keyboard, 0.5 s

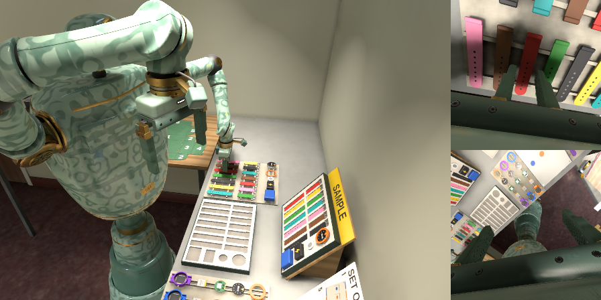R -89 302 458, 3 100 -2, -64 0 -77, 110. L -4 844 1143, 0 100 0, -17 0 -99, 31. Base. Camera 885, 0 55 84, 100 1 0

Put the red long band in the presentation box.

L> f10
